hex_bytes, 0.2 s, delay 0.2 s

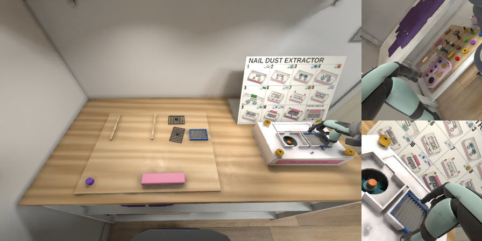R 520 433 291, -1 100 0, -1 0 100, 45, tips 13 0 105, 12 78 105, 5 36 62. L -332 843 -103, 0 100 0, 0 0 -100, 81, tips 13 10 103, 18 -89 104, 3 -89 105. Base. Head 0 38. Camera 1312, 0 75 66, 100 0 0

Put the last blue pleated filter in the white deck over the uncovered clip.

82180475D800800800715800800800800800800800800800800800800800800800000800800800800800800800800800800800800800800
